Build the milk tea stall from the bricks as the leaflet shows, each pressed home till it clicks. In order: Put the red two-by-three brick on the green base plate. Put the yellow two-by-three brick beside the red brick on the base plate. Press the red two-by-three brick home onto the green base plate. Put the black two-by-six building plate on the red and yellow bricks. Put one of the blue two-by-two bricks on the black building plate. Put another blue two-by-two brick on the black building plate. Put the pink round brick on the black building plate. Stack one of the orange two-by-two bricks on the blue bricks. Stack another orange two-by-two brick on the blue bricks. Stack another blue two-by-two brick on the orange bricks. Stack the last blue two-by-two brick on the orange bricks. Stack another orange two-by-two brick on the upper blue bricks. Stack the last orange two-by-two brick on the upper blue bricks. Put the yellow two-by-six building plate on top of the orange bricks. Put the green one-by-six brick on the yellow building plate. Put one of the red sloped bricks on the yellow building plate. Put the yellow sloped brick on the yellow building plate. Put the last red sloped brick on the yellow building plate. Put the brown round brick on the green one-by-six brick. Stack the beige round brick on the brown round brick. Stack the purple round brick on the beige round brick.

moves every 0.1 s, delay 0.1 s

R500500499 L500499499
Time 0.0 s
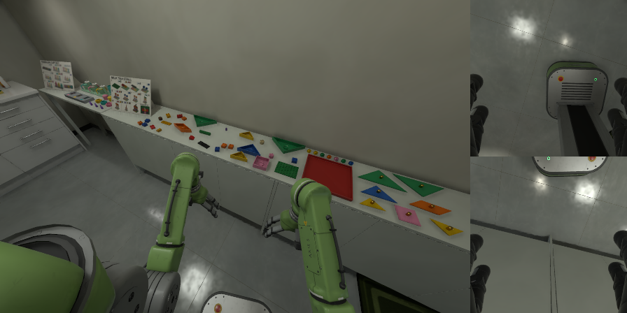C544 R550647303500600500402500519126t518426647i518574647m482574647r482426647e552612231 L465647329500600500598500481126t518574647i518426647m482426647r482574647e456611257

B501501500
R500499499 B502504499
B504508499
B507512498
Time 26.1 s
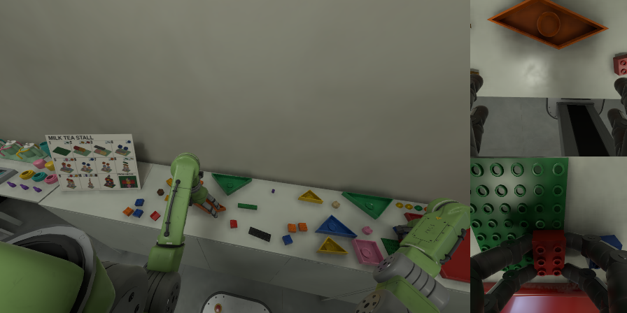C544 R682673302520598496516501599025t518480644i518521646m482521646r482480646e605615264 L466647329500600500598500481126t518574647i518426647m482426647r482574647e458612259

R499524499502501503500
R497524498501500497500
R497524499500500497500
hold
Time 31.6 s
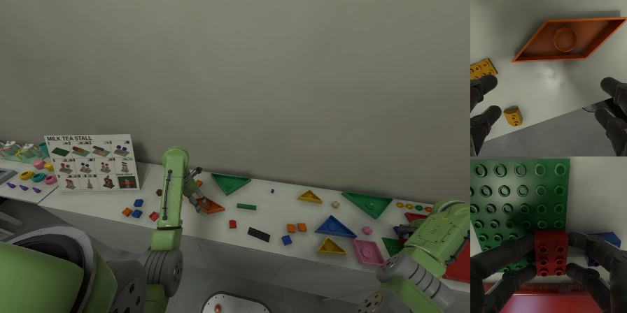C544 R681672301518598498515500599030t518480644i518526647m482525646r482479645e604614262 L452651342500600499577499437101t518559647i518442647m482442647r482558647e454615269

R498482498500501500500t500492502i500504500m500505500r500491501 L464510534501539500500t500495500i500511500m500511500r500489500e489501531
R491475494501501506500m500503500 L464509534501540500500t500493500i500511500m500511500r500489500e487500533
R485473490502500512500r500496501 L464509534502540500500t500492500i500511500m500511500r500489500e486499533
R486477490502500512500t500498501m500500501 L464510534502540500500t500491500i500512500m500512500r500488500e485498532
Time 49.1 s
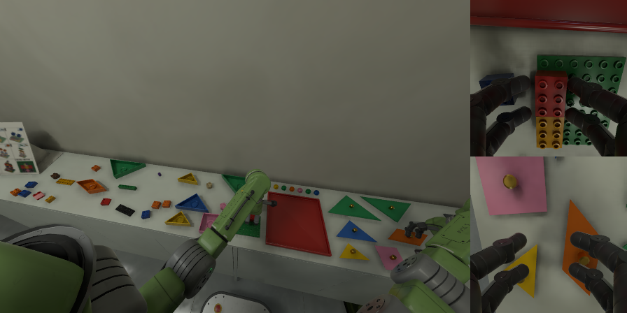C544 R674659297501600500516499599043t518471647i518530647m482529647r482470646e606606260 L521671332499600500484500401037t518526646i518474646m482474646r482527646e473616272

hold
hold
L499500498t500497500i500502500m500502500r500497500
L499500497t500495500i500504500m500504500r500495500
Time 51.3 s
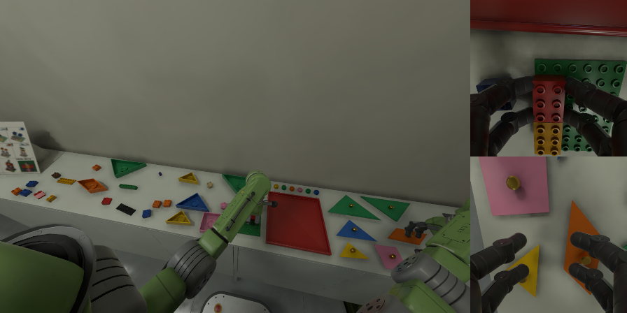C544 R675658298501600501516499599043t518471647i518530647m482529647r482470646e607606262 L522672333500600501484501401025t518520645i518480645m482480645r482520645e474618274

L498519499497500501500
L498519500491500502500
L498519500494500502500
L498519498500500501500i500536483m500535483
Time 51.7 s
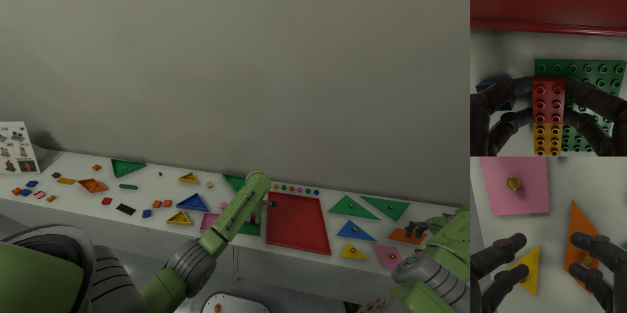C544 R675658298501600501516499599043t518471647i518530647m482529647r482470646e608606262 L522672333501600499484499401025t518520645i518480644m482480644r482520645e474617275

L498518497502500500500
hold
L498519498
hold
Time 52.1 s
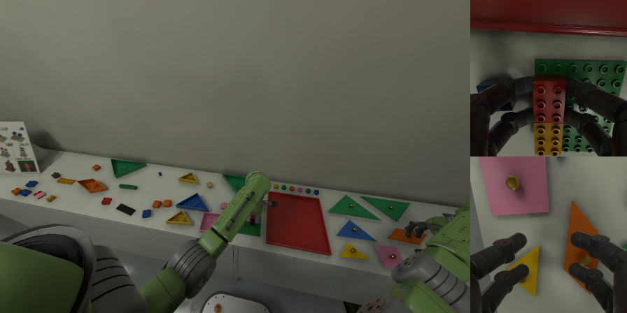C544 R675658298501600501516499599043t518471647i518530647m482529647r482470646e607606262 L522672333501600501484501401025t518521645i518480644m482480644r482521645e474617273

L498517498t500479492i500528488m500527489r500470487
L498509498t500493498i500510497m500510497r500489497
L498501498t500501500i500500501m500500501r500500501
L498500498t500501500i500499500m500499500r500501500
L498500498t500502500i500499500m500499500r500501500
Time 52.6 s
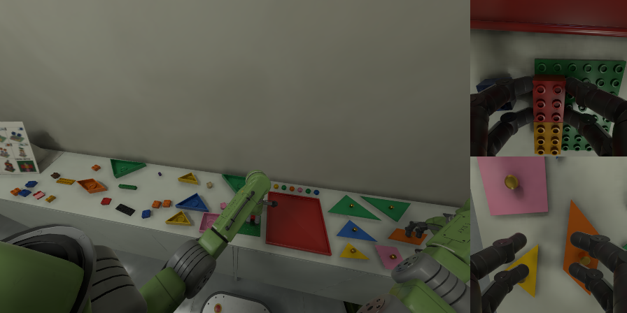C544 R675658298501600501516499599043t518471647i518530647m482529647r482470646e607606261 L522671332500600500484500401027t518522645i518479645m482479645r482522646e473617272

L498497498t500502500i500498500m500499500r500501500
L498493498i500499500m500499500r500501500
L499487498
L497483499
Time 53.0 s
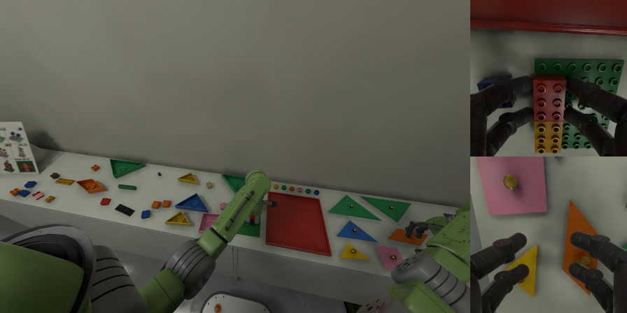C544 R674658297501600501516499599043t518471647i518530647m482529647r482470646e607606260 L521670331500600500484500401032t518525646i518477645m482477645r482524646e473616271

L483479501t500501500i500498500m500498500r500502500
L467479502500501500500t500502500i500497501m500497501r500503500
L452485503500502500500t500502501i500496502m500496502r500503501
L442493503500503501500t500502501
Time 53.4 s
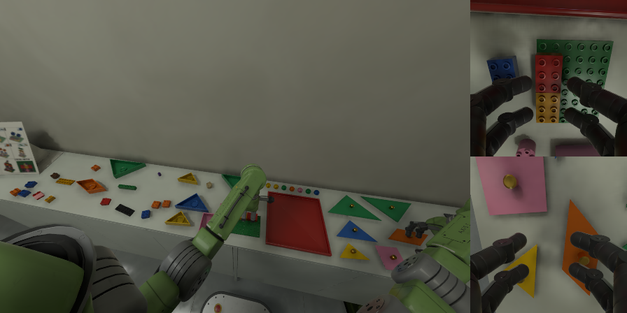C544 R674658297501600500516499599043t518471647i518530647m482529647r482470646e606606260 L515662332500600500483500401035t518526646i518475645m482476645r482526646e469613270

L437498504500503501500m500498501
L437500504500503501500i500499500
L437501504499503501500
L437500504
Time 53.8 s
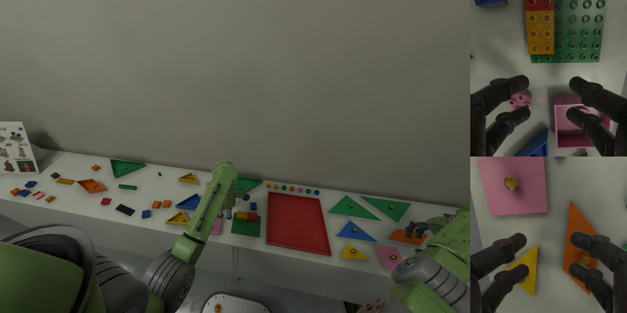C544 R675658297501600501516499599043t518471647i518530647m482529647r482470646e607606260 L490660334501600501479501402040t518528647i518472647m482473647r482528647e461614264

L437500504500502501500
L437500504500503501500
L436500504500503501500
L436500504500503501500
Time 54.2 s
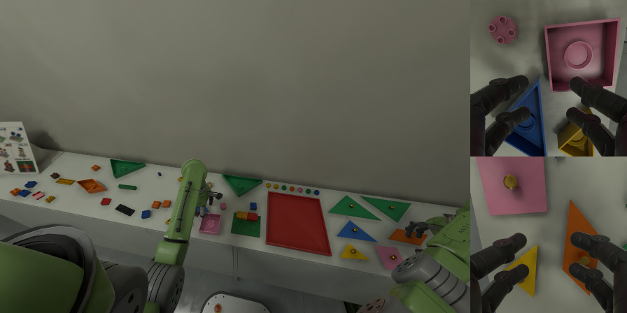C544 R675658297501600501516499599043t518471647i518530647m482529647r482470646e607606260 L464660336501600500475500403040t518528647i518472647m482473647r482528647e456615261

L437500504
L437501504500502501500
L437500504500503501500
L436500504501503501500
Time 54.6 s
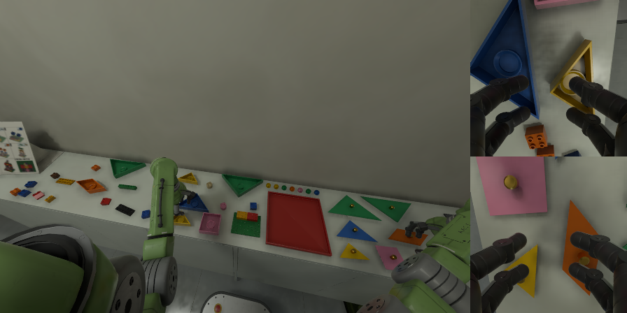C544 R675658297501600501516499599043t518471647i518530647m482529647r482470646e607606260 L439660338501600500472500404040t518528647i518472647m482473647r482528647e451616265

L437500504501503501500
L437500504500503501500
L437499504500502501500
L436499504501502501500
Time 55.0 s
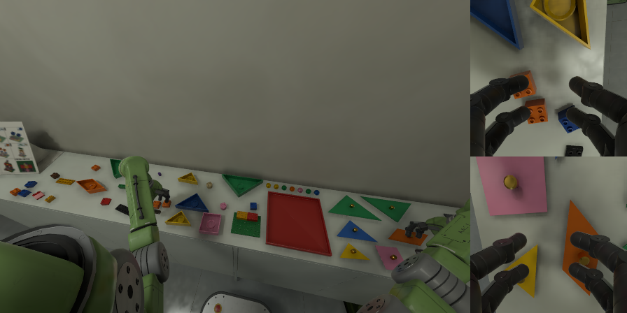C544 R675658297501600501516499599043t518471647i518530647m482529647r482470646e607606260 L413660340501600499468500405040t518528647i518472647m482473647r482528647e443615273

L436500504501503502500
L438500504500503502500
L444500504501502501500
L450500503501502501500
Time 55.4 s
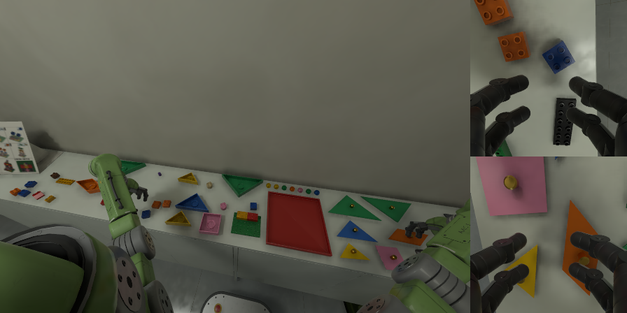C544 R675658297501600501516499599043t518471647i518530647m482529647r482470646e607606260 L387660342501600499464500407040t518528647i518472647m482473647r482528647e430613282

L460502501
L471504501
L481506500501501501500
L490505500
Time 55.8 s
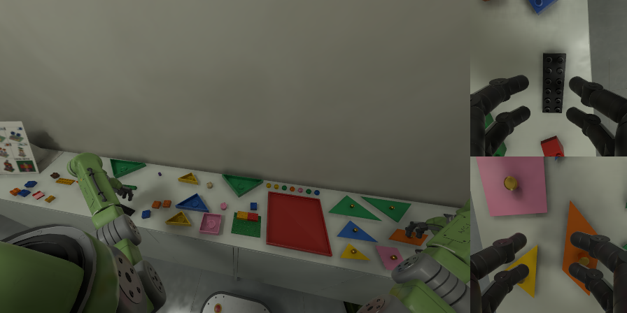C544 R675658297501600500516499599043t518471647i518530647m482529647r482470646e608606260 L370662344501600499463500407040t518528647i518472647m482473647r482528647e420610287

L495503499
hold
L500500500500500501500
hold
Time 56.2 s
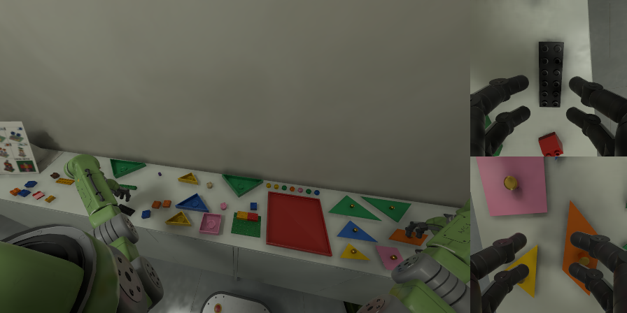C544 R675658297501600500516499599043t518471647i518530647m482529647r482470646e607606260 L367663344500600500462500408040t518528647i518472647m482473647r482528647e418611287

L500500499
hold
hold
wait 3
L503506497t500499500i500501500
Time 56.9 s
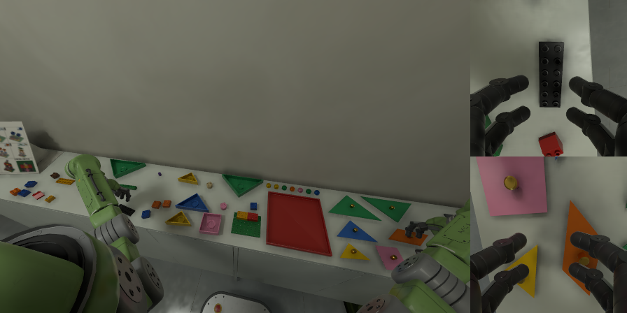C544 R675658297501600500516499599043t518471647i518530647m482529647r482470646e607606260 L367663344500600500462500408040t518528647i518472647m482473647r482528647e419611287

L505513494500499500500
L504518495
L501519498
L500517499
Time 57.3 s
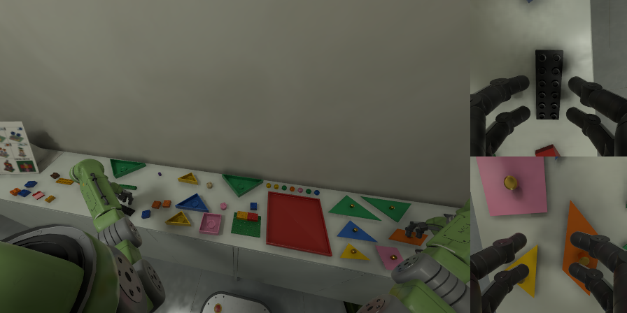C544 R675658297501600501516499599043t518471647i518530647m482529647r482470646e607606260 L369669343500600500462500407038t518527647i518473647m482473647r482528647e420613286

L499513499
L499508499501500500500
L500505499
L500502499
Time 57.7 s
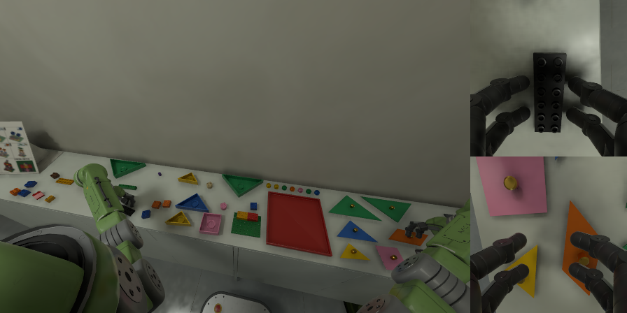C544 R675658297501600500516499599043t518471647i518530647m482529647r482470646e607606260 L368674343500600500462500407038t518527647i518473647m482473647r482528647e420616286

Lr500499500
hold
hold
L500497499t500495500i500505500m500505500r500495500
L500494499
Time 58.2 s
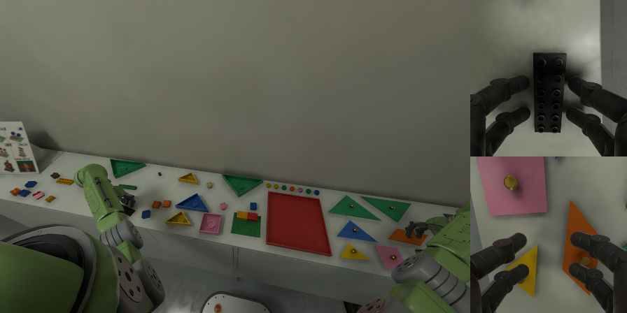C544 R675658297501600501516499599043t518471647i518530647m482529647r482470646e607606260 L368674343500600500462500407038t518527647i518473647m482473647r482527647e420616286

L500494499t500495500i500505500m500505500r500495500
Lt500495500i500505500m500505500r500495500
L500499499t500495500i500505500m500505500r500495500
Lt500495500i500505500m500505500r500495500
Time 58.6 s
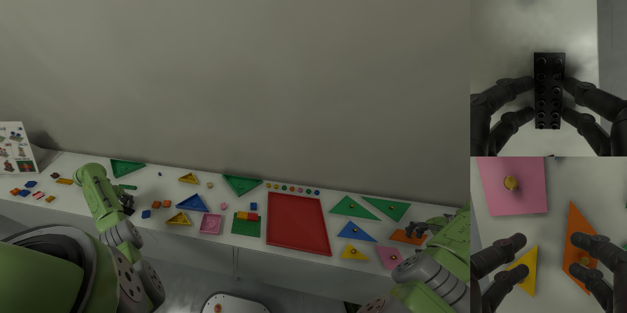C544 R675658297501600500516499599043t518471647i518530647m482529647r482470646e607606260 L369672342500600500462500407025t518520646i518479647m482479647r482521647e421615285

Lt500495500i500505500m500505500r500495500
Lt500495500i500505500m500505500r500495500
Lt500495500i500505500m500505500r500495500
Lt500501500i500501500m500505500r500495500
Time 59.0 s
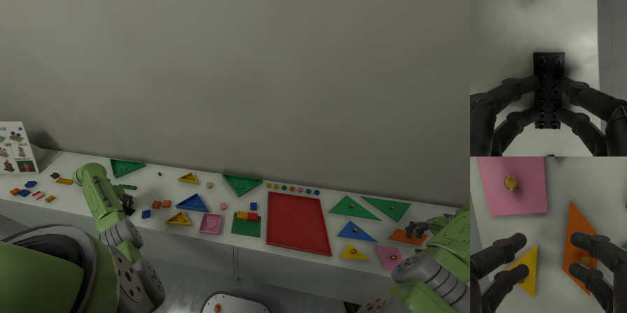C544 R675658297501600500516499599043t518471647i518530647m482529647r482470646e607606260 L368672343500600500462500407015t518514647i518484647m482484647r482515647e420615286

Lm500505500r500495500
Lt500502500m500506500r500494500
Lt500498500i500503499m500503499r500497499
Lt500487495i500518493m500517492r500483492
Lt500478490i500531484m500531482r500469482
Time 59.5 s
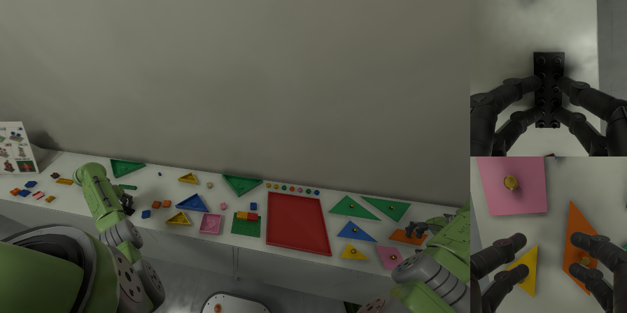C544 R675658297501600501516499599043t518471647i518530647m482529647r482470646e607606260 L368672343500600500462500407015t518515647i518484647m482486648r482513648e420615286

Lt500474485i500537477m500539474r500461474
hold
hold
L499498499
L499495499
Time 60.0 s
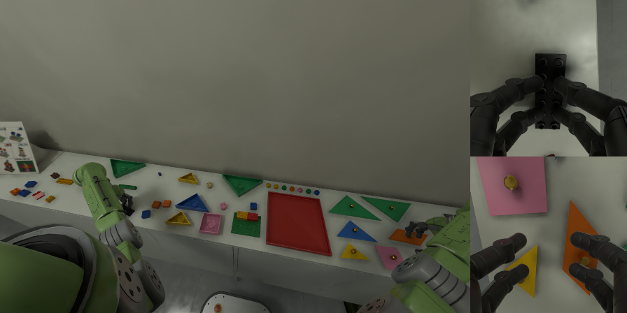C544 R675658297501600501516499599043t518471647i518530647m482529647r482470646e607606260 L368672343500600500462500407010t518512646i518487646m482488647r482513647e420615286

L499489500t500477487i500534479m500535477r500464477
L500483499t500482491i500528485m500528484r500471483
L500478499
L500477499
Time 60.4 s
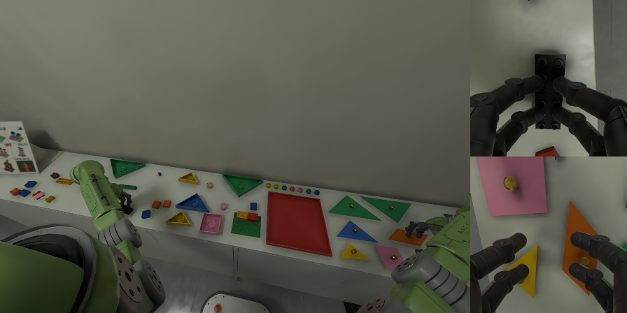C544 R675658297501600500516499599043t518471647i518530647m482529647r482470646e608606260 L369668343500600501462500407010t518512646i518487646m482488647r482513647e420613286

L500480499
L500486499
L500492499
hold
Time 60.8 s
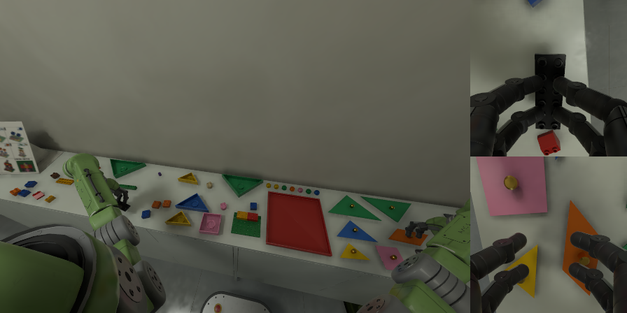C544 R675658297501600501516499599043t518471647i518530647m482529647r482470646e607606260 L368660343500600501462500407010t518512646i518487646m482488647r482513647e420610286

hold
hold
L509500498
L521500498500499500500
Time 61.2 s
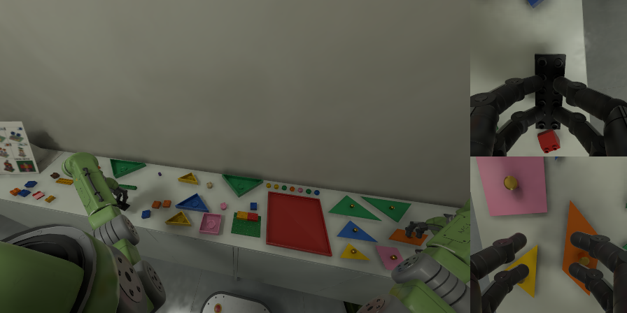C544 R675658297501600500516499599043t518471647i518530647m482529647r482470646e607606260 L369659342500600500463500407010t518512646i518487646m482488647r482513647e420609286

L534499497
L545499496500498500500t500480489i500531482m500532480r500467480
L553500496500497499500t500477487i500534479m500535477r500464477
L558501496499497499500t500475485i500537476m500538474r500461474e531508483
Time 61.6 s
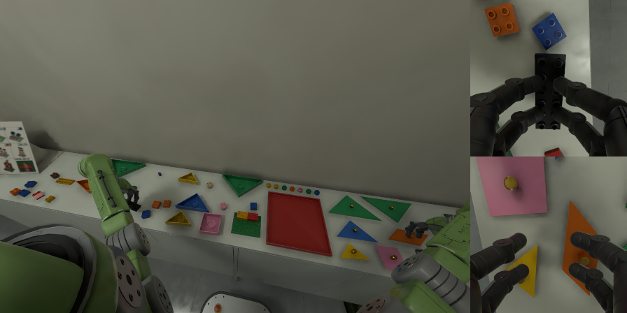C544 R675658297501600500516499599043t518471647i518530647m482529647r482470646e607606260 L385659341499600501465500406010t518512646i518487646m482488647r482513647e429612281

L560501495499498499500
L561501495500498499500
L560500495500497499500
L560501496499497499500
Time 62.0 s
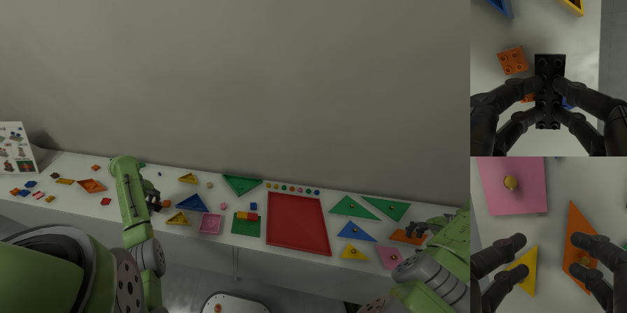C544 R675658297501600500516499599043t518471647i518530647m482529647r482470646e607606260 L410659340499600501468500405010t518512646i518486646m482488647r482513647e442614273

L560501496499497498500
L560501496500497498500e516499485
Re500499501 L560501495500497498500e514505488
L560500495500497499500e512503491
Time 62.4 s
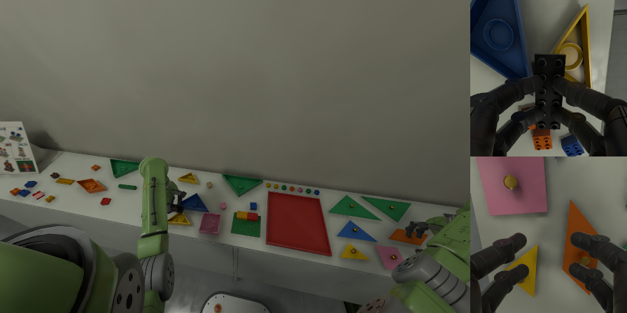C544 R675658297501600500516499599043t518471647i518530647m482529647r482470646e607605260 L436659338499600501473500404010t518512646i518486646m482488647r482513647e451614265

L560501496499497499500e510502494
L561501496e509501498
L561501495500498498500e509499500
L560500496500497498500e509497502
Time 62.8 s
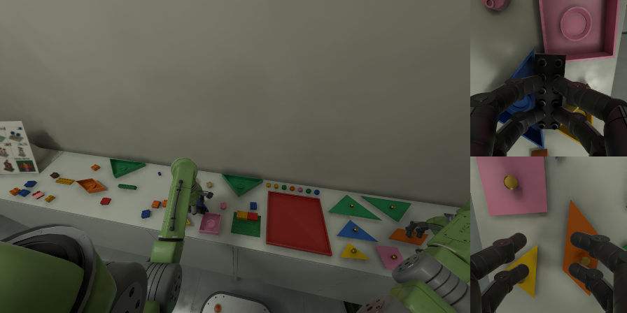C544 R675658297501600500516499599043t518471647i518530647m482529647r482470646e607605260 L461659336499600500476500403010t518512646i518486646m482488647r482513647e455615262

L560500496500497499500e511498507
L560500496500497499500e513501511
L561500495500497499500e515500512
L560500495500497499500e518497514
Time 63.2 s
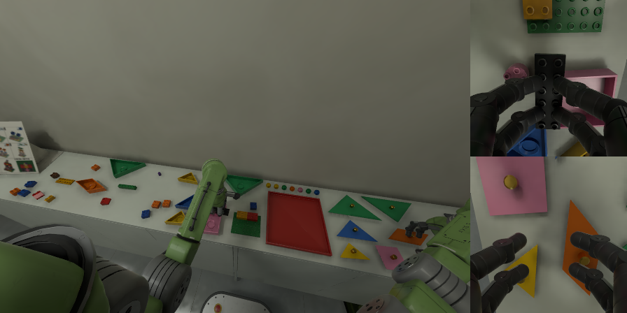C544 R675658297501600501516499599043t518471647i518530647m482529647r482470646e607605260 L487659334499600500480500402010t518512646i518486646m482488647r482513647e460614264

L554500496e518495514
L547500496500498498500e518494512
L537500497500498498500
L528500498
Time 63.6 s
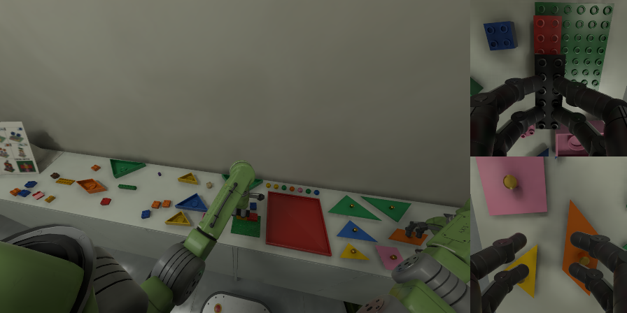C544 R674658297501600500516499599043t518471647i518530647m482529647r482470646e607605260 L509660333499600500484500401010t518512646i518486646m482488647r482513647e467613269

L519500498500499499500
L512499499t500480490i500531483m500531481r500468481
L505499499t500483491i500528485m500528483r500471483
L501499499
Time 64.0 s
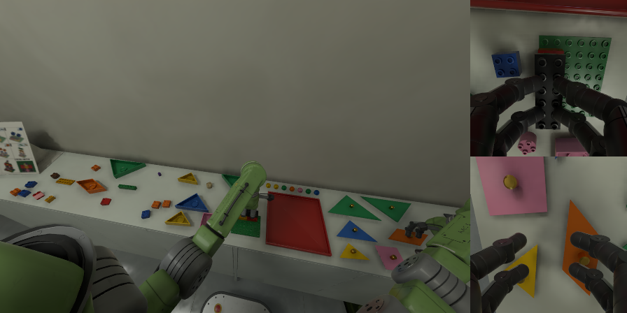C544 R674658297501600500516499599043t518471647i518530647m482529647r482470646e606605260 L516660332499600500485500401010t518512646i518486646m482488647r482513647e471612271

Lm500528484
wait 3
L498499500
hold
hold
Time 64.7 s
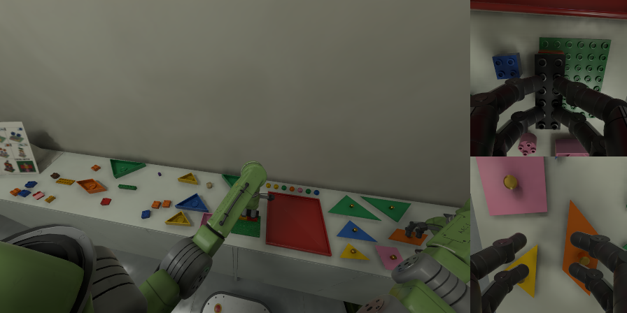C544 R674658297501600500516499599043t518471647i518530647m482529647r482470646e607605260 L517660332500600500485500401010t518512646i518486646m482488647r482513647e471612271

hold
L498504499
L497508498
L497510498
L498508499501501500500
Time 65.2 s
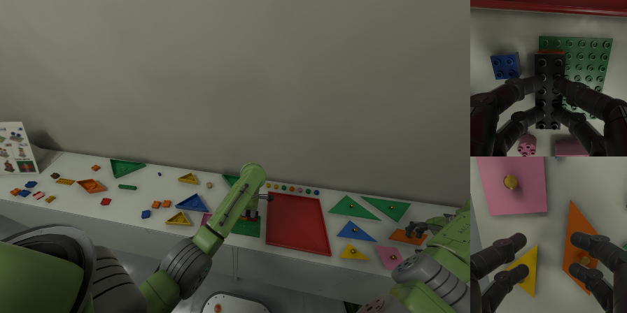C544 R674658297501600501516499599043t518471647i518530647m482529647r482470646e607605260 L516662332500600500485500401010t518512646i518486646m482488647r482513647e471612271

L499506499
L499503499
L499501500
L499500501
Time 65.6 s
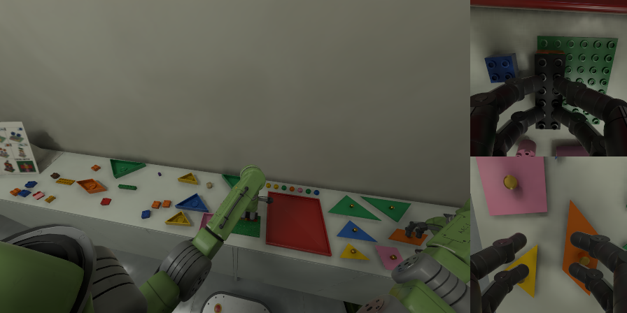C544 R674658297501600501516499599043t518471647i518530647m482529647r482470646e607605260 L516665332500600500484500401010t518512646i518486646m482488647r482513647e471614270

L498500500
L497500499
L498500497
L499501497t500481490i500529484m500530482r500469482
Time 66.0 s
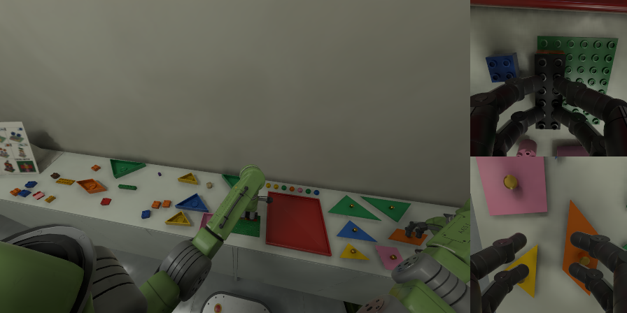C544 R674658297501600500516499599043t518471647i518530647m482529647r482470646e607605260 L516665332500600501484501401010t518512646i518486646m482488647r482513647e470614270

L501501498t500482491i500528485m500528483r500471483
L501501499t500480490i500531483m500532481r500467481
Lt500477487i500534479m500535477r500464477
L499502500t500475485i500537476m500538474r500461474
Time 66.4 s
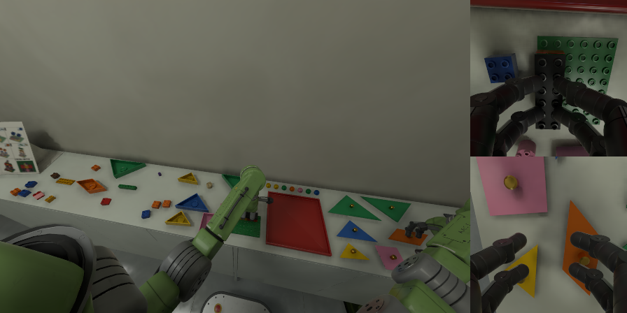C544 R675658297501600501516499599043t518471647i518530647m482529647r482470646e607605260 L516665332500600501484501401010t518512646i518486646m482488647r482513647e471614270

L498505500
L498507500
L498509499
L498512499
L498514500
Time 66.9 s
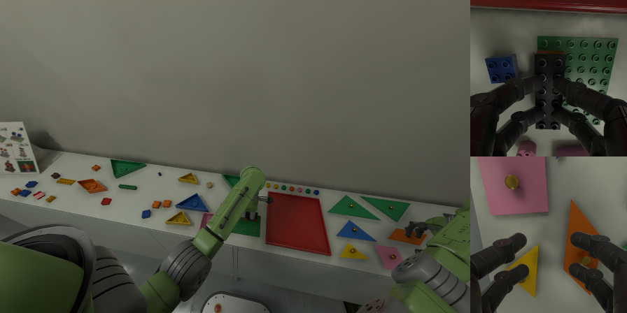C544 R675658298501600501516499599043t518471647i518530647m482529647r482470646e607605261 L516665333500600501484501401010t518512646i518486646m482488647r482513647e471614271

L498517500
L498519499
L498520499
L499519499499499504500
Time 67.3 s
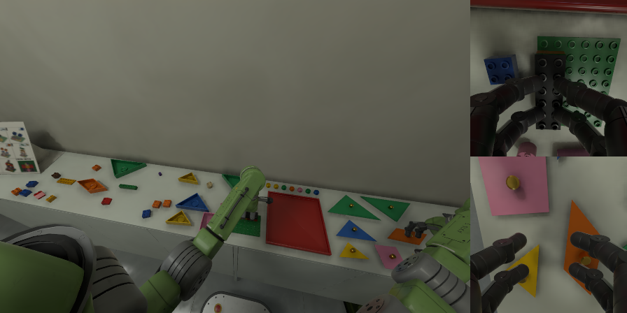C544 R675658298501600501516499599043t518471647i518530647m482529647r482470646e607605262 L517666334500600502484502401010t518512645i518487646m482488647r482513647e471615272

L499519499499499505500
L498519499498500499500
L497519499498500493500
L497519499498499496500
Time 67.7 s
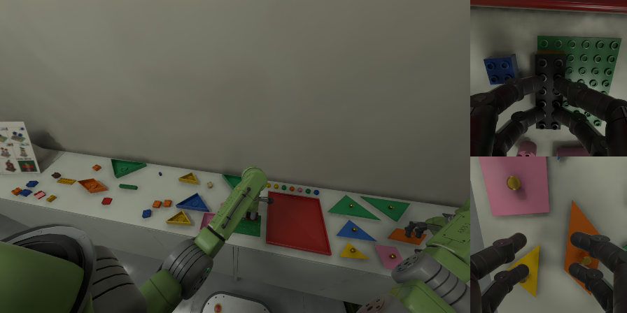C544 R675658298501600501516499599043t518471647i518530647m482529647r482470646e607605262 L517666334500600501484501401010t518512645i518487646m482488647r482513647e472615273

L499518499499499503500
hold
hold
hold
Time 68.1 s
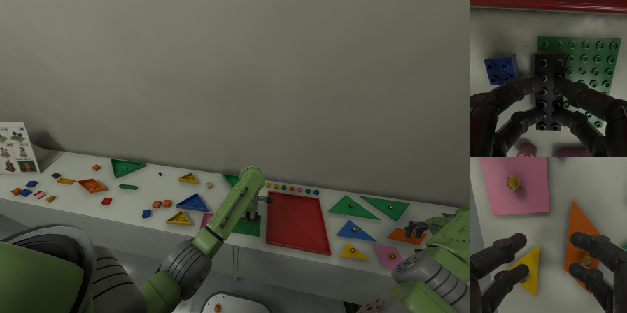C544 R675658298501600501516499599043t518471647i518530647m482529647r482470646e607605262 L517666334501600501484501401010t518512645i518487645m482488646r482514646e471615272

hold
R491501505500498500500i500499500r500501500 L498509499t500478489i500533481m500533479r500465479
R480501509500495500500 L498501499t500493496i500515492m500515491r500483491
R467501513499490500500 L498499499t500511501i500493500m500491499r500507499
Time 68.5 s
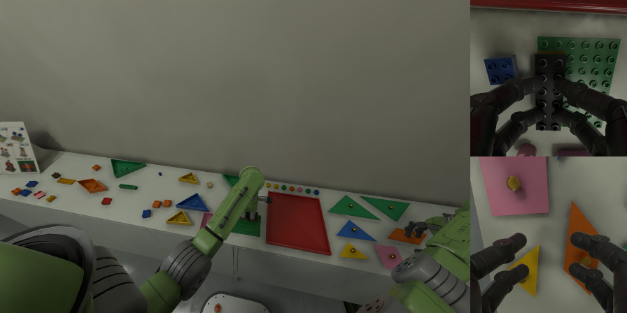C544 R673658299501600501515499599043t518471647i518530647m482529647r482470646e606606261 L516666334501600501484501401010t518512645i518487646m482488646r482514647e471615272

R457500514500487500500 Lt500517502i500484501m500482500r500516500
R448500514500484500500 L498495497t500519502i500480502m500479501r500518500
R444500515500482501500 L499491497i500486501m500485501r500514501
R442501518500482501500 L499487498t500503500i500495500m500495500r500505500
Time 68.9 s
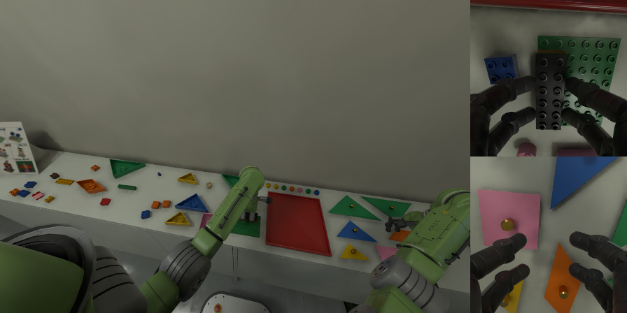C544 R657659303502600501497499600042t518471647i518529647m482529647r482471646e593612259 L516665332500600500484500401036t518527646i518475646m482475646r482525646e470614270

R442503519499482501500 L497485500
R442503519499481501500 L483487505m500501500r500499500
R443502519500481501500 L466493508
R442502519500481501500 L454496510e485504496
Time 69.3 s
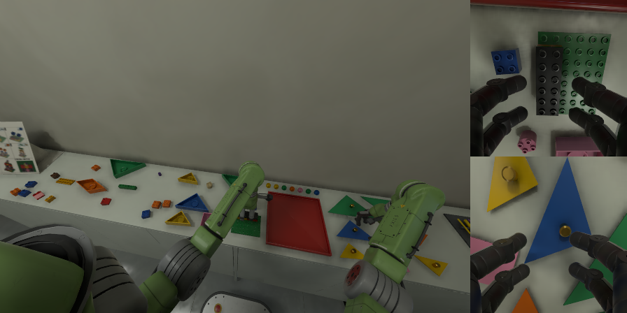C544 R633659312501600501470500596042t518471647i518529647m482529647r482471646e579616258 L513660333500600500484500401045t518530646i518470646m482470646r482530646e470611270

R441502519500481501500 L449496511e485505497
R442502519500482501500 L448496512e486504499
R443502518500482501500 L449495512
R443502518499482501500 L453496511
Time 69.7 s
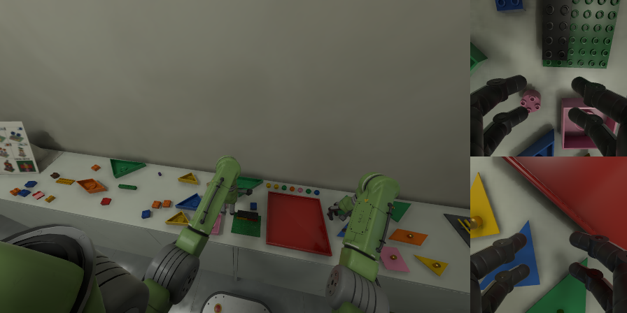C544 R609660320501600501446500584042t518471647i518529647m482529647r482471646e569618257 L494658338501600500484500401044t518530646i518470646m482470646r482530646e464613269

R443501519500482501500 L458496510
R443502519500482501500 L467497507
R443502518500481501500 L476498505
R444501518500481501500 L488498502
